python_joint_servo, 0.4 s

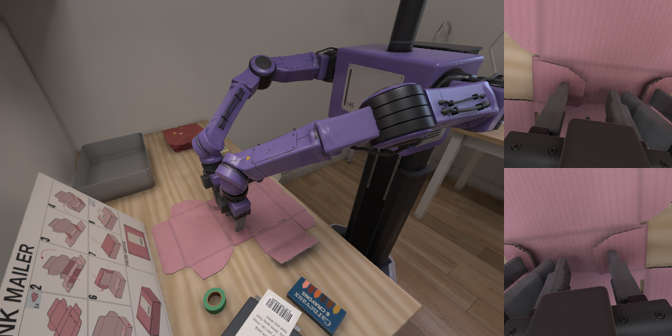R joints 95 9 54 57 -34 -69 46, 604 -48 31, -3 20 -98, 14 -97 -20, 51. L joints 101 8 47 65 -34 -59 63, 592 35 30, 3 -20 -98, 14 -97 20, 50. Torso joints 742. Base. Camera 708 511 550, -29 -77 -57, -92 38 -5
right.servo_j([1.663, 0.160, 0.946, 0.997, -0.593, -1.211, 0.805])
right.gripper.move(0.051)
left.servo_j([1.758, 0.141, 0.827, 1.139, -0.601, -1.030, 1.100])
left.gripper.move(0.050)
torso.move(0.742)
base.move(0.000, 0.000, 0.000)

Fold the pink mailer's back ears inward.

right.servo_j([1.883, 0.309, 0.903, 1.316, -0.650, -1.251, 0.961])
right.gripper.move(0.073)
left.servo_j([1.991, 0.230, 0.785, 1.425, -0.612, -1.101, 1.258])
left.gripper.move(0.074)
torso.move(0.741)
